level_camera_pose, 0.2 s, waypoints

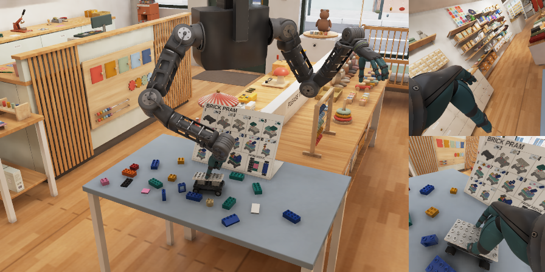R 2 877 1494, -36 93 -2, 22 10 97, 30, tips 16 14 124, 15 74 125, 6 45 63, -10 43 55. L 675 492 1581, 10 94 -33, -30 34 89, 96, tips 15 12 123, 21 -106 124, 4 -106 125, -13 -107 122. Base. Camera 959, -1 42 91, 100 2 0
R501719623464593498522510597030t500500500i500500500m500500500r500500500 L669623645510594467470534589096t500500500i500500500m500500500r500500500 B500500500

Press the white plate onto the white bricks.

R501720624461592496521513597015t500510499i502489498r500499501
